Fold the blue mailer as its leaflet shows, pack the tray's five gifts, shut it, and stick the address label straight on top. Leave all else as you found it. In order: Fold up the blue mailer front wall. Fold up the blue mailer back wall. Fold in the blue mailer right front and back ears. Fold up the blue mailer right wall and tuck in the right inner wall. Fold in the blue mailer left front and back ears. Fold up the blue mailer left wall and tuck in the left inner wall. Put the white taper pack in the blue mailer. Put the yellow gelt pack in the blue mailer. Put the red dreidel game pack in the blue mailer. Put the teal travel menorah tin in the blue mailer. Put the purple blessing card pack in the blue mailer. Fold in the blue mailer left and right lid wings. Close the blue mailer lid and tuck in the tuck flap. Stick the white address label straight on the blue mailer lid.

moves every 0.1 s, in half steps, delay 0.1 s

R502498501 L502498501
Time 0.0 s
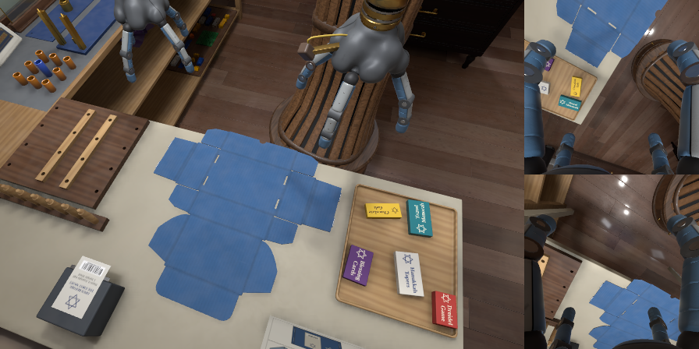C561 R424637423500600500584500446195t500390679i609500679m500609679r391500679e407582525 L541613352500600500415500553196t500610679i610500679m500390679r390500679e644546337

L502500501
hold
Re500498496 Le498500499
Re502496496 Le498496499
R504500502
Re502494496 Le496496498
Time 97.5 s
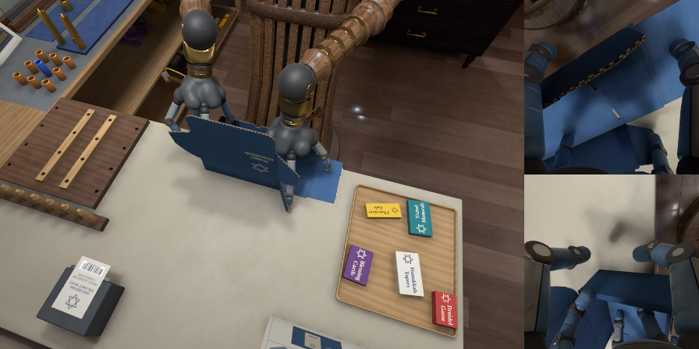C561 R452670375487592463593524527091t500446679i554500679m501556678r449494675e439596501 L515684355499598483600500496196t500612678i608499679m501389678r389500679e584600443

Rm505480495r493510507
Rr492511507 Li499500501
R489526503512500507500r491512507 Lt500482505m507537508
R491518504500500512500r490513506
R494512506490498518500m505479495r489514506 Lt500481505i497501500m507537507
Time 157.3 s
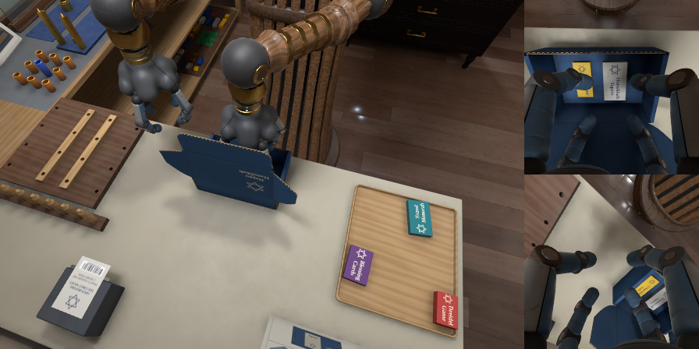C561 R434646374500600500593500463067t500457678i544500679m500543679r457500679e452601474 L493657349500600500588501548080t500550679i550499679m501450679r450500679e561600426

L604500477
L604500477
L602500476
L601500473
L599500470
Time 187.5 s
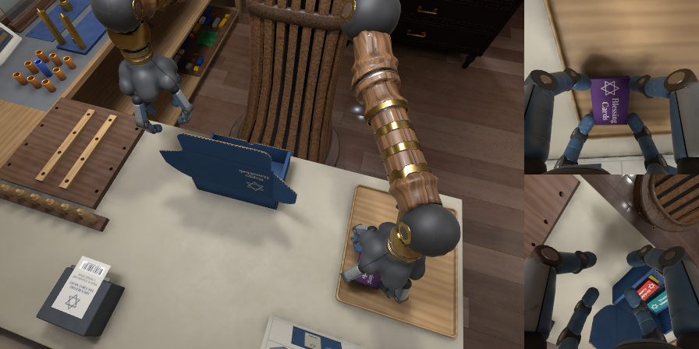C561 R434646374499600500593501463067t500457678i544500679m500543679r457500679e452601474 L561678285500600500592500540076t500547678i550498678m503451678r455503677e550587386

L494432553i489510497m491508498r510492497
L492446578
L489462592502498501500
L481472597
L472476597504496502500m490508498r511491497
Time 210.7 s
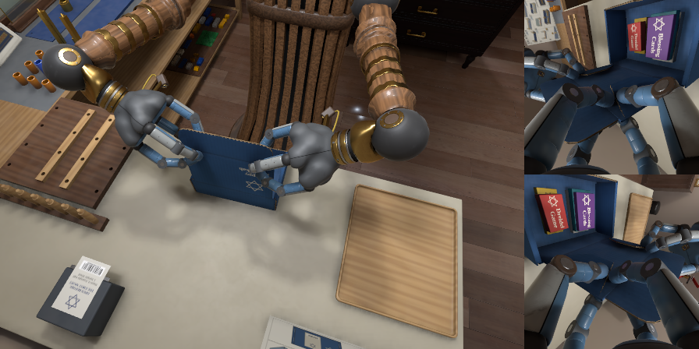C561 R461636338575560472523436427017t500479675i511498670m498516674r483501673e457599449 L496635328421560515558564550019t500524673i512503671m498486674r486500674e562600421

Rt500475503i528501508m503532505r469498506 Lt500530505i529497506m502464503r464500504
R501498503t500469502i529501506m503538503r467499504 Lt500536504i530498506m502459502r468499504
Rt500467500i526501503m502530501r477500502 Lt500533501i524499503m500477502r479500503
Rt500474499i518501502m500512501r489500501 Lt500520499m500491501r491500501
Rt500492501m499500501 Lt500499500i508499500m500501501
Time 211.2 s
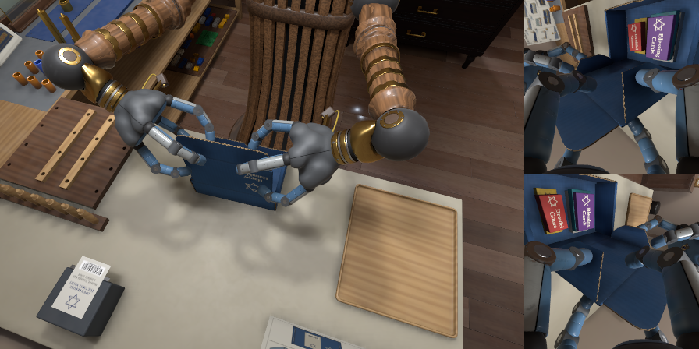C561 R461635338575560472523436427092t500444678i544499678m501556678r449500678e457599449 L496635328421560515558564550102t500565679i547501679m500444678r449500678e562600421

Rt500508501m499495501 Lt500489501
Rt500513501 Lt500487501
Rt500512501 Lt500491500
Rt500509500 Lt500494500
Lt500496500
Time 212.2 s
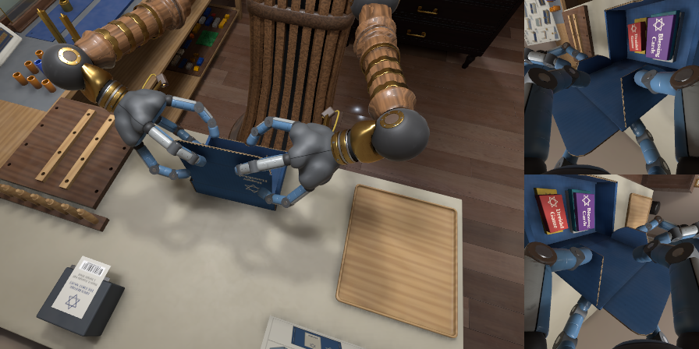C561 R460635338575560472523436427087t500448679i554500679m500555679r445500679e457599449 L496635328421560515558564550093t500557679i554500679m500445679r446500679e562600421

R466498516500498504500t500497500 L533498502497498496500t500502500
R460500515499498506500t500498500 L539498499496498495500
R456498515499500506500 L544500494496498495500t500499500
R453496515501500507500 L546498491496498495500t500498500
R447496514501500507500 L553496486496498495500t500496500
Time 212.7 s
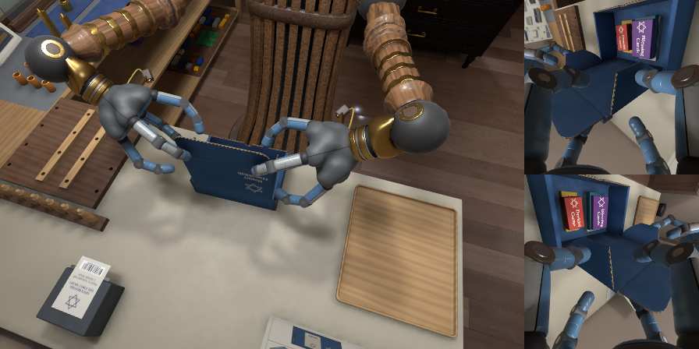C561 R450635342572563472527437427090t500446679i554500679m500555679r445500679e456599449 L505636327424564512560563550095t500559679i554500679m500445679r446500679e567600422

R448496512499500506500 L553494486496500495500
R468496508 L532496492
hold
hold
hold
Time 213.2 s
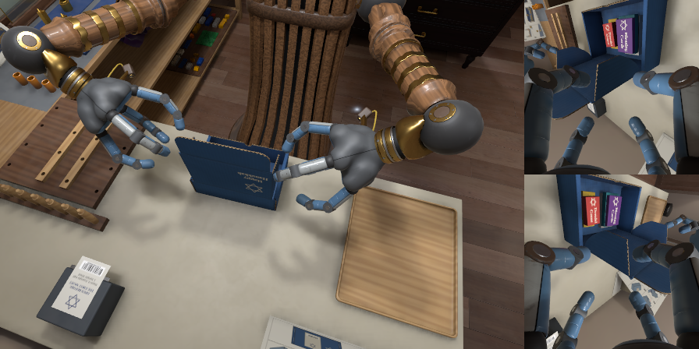C561 R440635344570566472530438427090t500446679i554500679m500555679r445500679e454598446 L515635324426566510562562548091t500555679i554500679m500445679r445500679e566600421

hold
R477498488512512500500t500497500i503500500m500502500r497500500 L482480504496498491500t500497500i498500500m500503500r503500500
R452498471522522498500r498500500 L466462504493496483500t500495499i494500499m500506499r506500499
R447498467526524498500t500495500i505500500m500505500r495500500 L458460507492496477500t500498500i498500500m500502500r501500500
R456498467525524500500t500498500i502500500m500502500r498500500 L454464509490496476500t500495500i496500500m500504500r504500500
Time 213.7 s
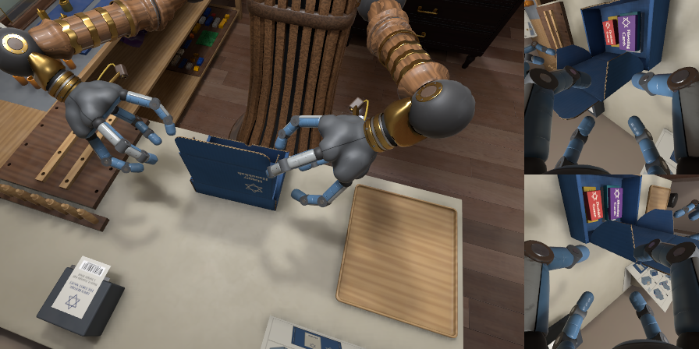C561 R433635340568568472521446418094t500443679i556500679m500556679r443500679e454597440 L511630324432573506566558548084t500552679i552500678m500448678r449500678e566600422

R466498466524524502500t500495500i506500500m500506500r494500500e500478438 L455466512487494477500i497500501m500504501r503500501
R476496464526522503500t500498500i503500500m500502500r498500500 L456468515486494476500t500493500i494500500m500507500r507500500
R487496461526522503500t500493500i507500500m500507500r493500500 L453470515485494473500i496500500m500505500r504500500
R494498456525522504500t500498500i502500500m500502500r498500500 L449472513484494471500t500493500i493500500m500507500r507500500
R504502452525522504500t500493500i507500500m500507500r493500500 L449476513482492470500i490500500r510500500
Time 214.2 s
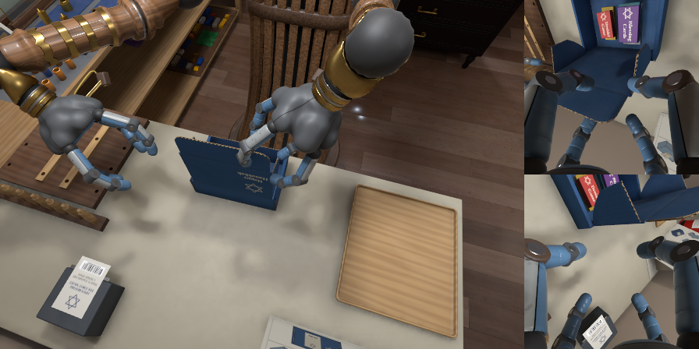C561 R426635329562575476501468405106t500437679i563500679m500562679r437500679e453591424 L498622327452587493577546545071t500545679i546500679m500454679r454500679e564601423

R510506448525522504500t500498500i502500500m500503500r498500500 L449482513481492469500t500493500i489500500m500507500r507500500
R516508445525522504500t500493500i508500500m500508500r492500500 L451486514481492469500t500494500i490500500m500510500r509500500
R523510446527522505500t500498500i502500500m500503500r497500500 L456488515482490470500t500493500m500507500r506500500
R529512452526522507500t500493500i507500500m500507500r493500500 L460492515482490470500t500490500i495500500m500510500r510500500
R532514458524520506500t500498500i502500500m500502500r498500500 L463494514483490473500t500495500i495500500m500506500r505500500e447490510
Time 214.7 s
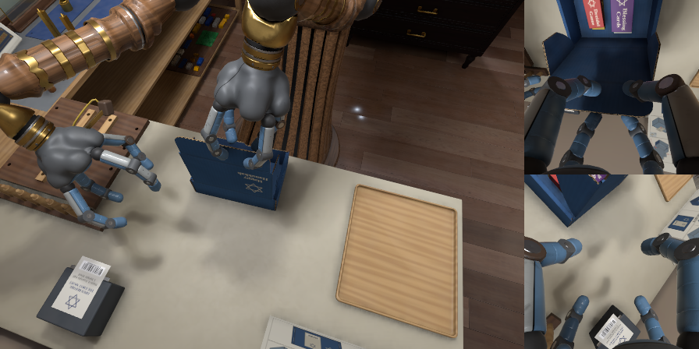C561 R429638314556582484481493402119t500431679i569500679m500569679r431500679e454583410 L486618329480594474584530545051t500535679i534500679m500465679r465500679e554599424

R533516468521522507500t500493500i508500500m500507500r493500500 L478496511489492483500t500495500i495500500m500505500r505500500
R537516479521524507500t500498500i503500500m500503500r497500500 Lt500497499i494500498m500506498r505500498
R539520487521524507500t500493500i508500500m500508500r492500500 L504500502t500491496i488500494m500513494r513500494
R542522491519524508500t500498500i502500500m500503500r497500500 Lt500499499i498500499m500503499r502500499
R542528493519526508500t500493500i507500500m500507500r493500500 Lt500496498i494500497m500506497r506500497
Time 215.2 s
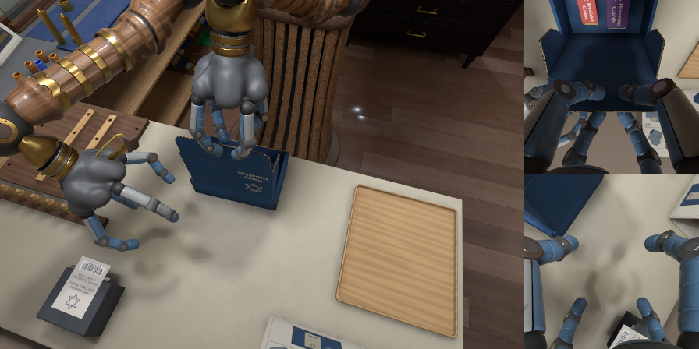C561 R438644307548587491460513409133t500423679i576500679m500576679r424500679e458578403 L482618330492594467585524547028t500525677i523500676m500477676r477500676e548598426

R542534493519528506500t500498500i503500500m500503500r497500500 Lt500504503i505500504m500494504r494500504
R542538493519528506500t500492500i508500500m500508500r492500500 Lt500500501i500500501m499500500r500500501
R544540494519528506500t500498500i503500500m500502500r498500500 Lt500496499i495500498m500506498r506500498
R544542494518526505500t500493500i507500500m500507500r493500500 Lt500501501i503500501m500497501r497500501
R545546497516524504500t500499500i502500500m500501500r498500500
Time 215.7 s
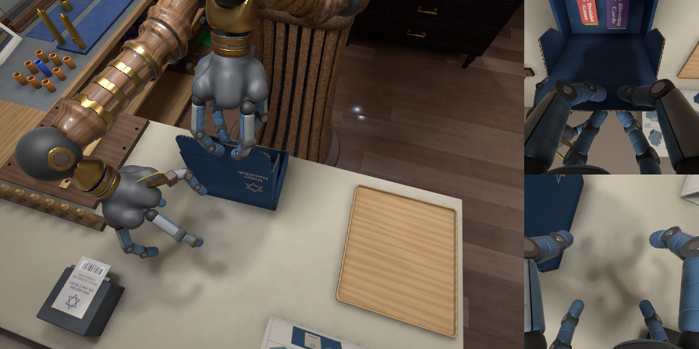C561 R450655305542591497437527427147t500417679i583500679m500583679r417500679e464577401 L482618330491594467585524547026t500524677i522500676m500479676r478500676e548598426

R549558506515524506500t500493500i507500500m500507500r493500500
R550568516514522508500t500499500i501500500m500501500r499500500
R547564526511518508500t500494500i506500500m500507500r494500500e522504510
R537550532508514507500t500490500i510500500m500510500r490500500
R523526529503508504500t500488500i512500500m500512500r488500500
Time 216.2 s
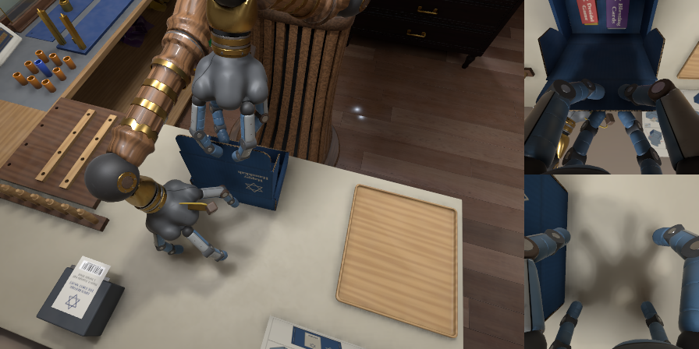C561 R462672308536593502422532446159t500410679i589500680m500590679r411500679e468576401 L482618330491594467585524547035t500527679i527500678m500473679r472500679e548598426

R509506521i508500499
R504498514r496500499
hold
R501498503i501500500
hold
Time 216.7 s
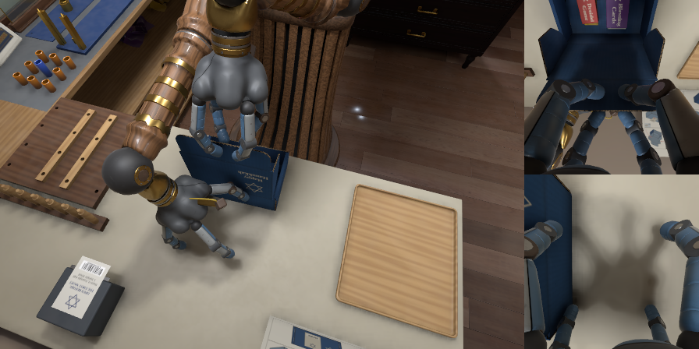C561 R464674312535594502420531448180t500400679i599500679m500600679r400500679e471580406 L482618330491594467585524547035t500527679i528500678m500473679r472500679e548598426

Lt500497499i498500500m500502500r502500500
L503498504t500494499i496500500m500504500r504500500
L504498505t500492500i493500500m500507500r507500500
L506500506t500489500i489500500m500511500r511500500
L505500507t500499500i498500499m500502499r502500499
L505500507498500499500t500495497i491500496m500509496r509500496
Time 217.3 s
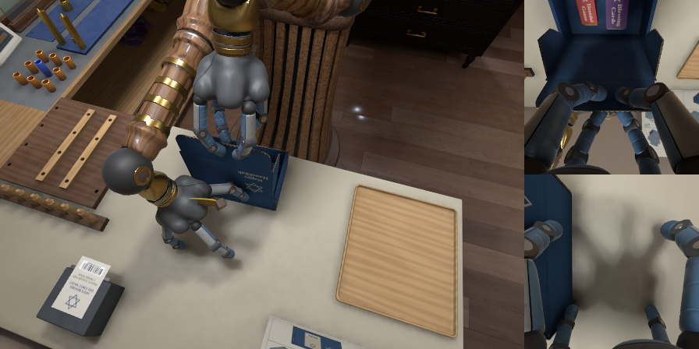C561 R464674312535594502421531448180t500400679i600500679m500600679r400500679e471580406 L483618331491594467585524547022t500519679i522500679m500478679r478500679e548598426

L504500509t500497500i497500500m500504500r504500500
L503500511496500500500t500497501i498500501m500502501r502500501
L503500515492502502500t500498502i499500502m500501502r501500502
L504504518484500505500t500501500i500501500m500501500r501500500
L506508519478500506500t500497498i495500497m500506497r506500497
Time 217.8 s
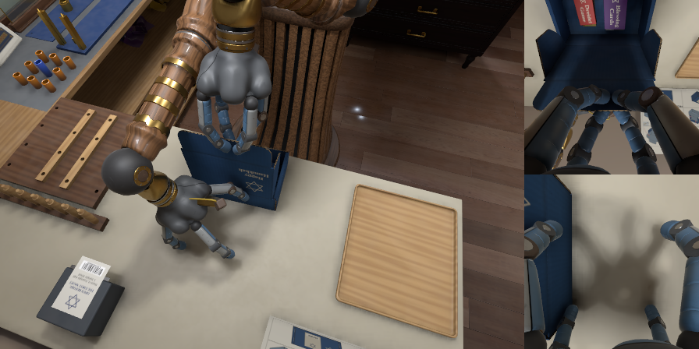C561 R464674312535593502421531448180t500400679i600500679m500600679r400500679e471579406 L484618333491593464585526546012t500515679i517500679m500483679r483500679e554600427

L507508520474500506500t500494496i490500494m500511494r511500494
L506510519471500507500t500491495i487500493m501514492r514500492
L506512519467500510500t500491495i486499492m501514491r514501491
L506516519465500510500m502514491r514502491
L506520519463502509500
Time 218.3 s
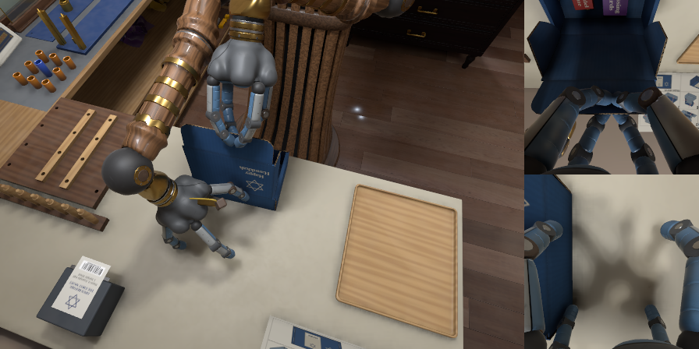C561 R464674312535594502421531448180t500400679i600500679m500600679r400500679e471579406 L485620337486580441583542537006t500512677i513502676m498486677r486498677e578601429

L505524516463502509500i488497493m504514492r514504492
L504528514463500509500
L504532514463500509500t500493496i489497494
L503536511463500509500i488499493r514505492e544488490
L502538508466500509500e531492489
